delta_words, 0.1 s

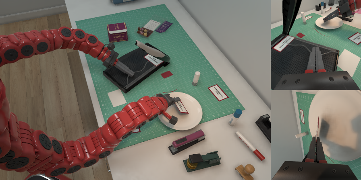R 174 811 588, 59 57 57, -56 80 -22, 2. L -26 801 739, 80 53 -28, -33 0 -94, 0. Camera 854, -1 78 62, 100 1 0

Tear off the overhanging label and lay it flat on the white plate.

R down 8 tipaway 0 close 1 L left 1 down 6 away 1 tipleft 1 open 5
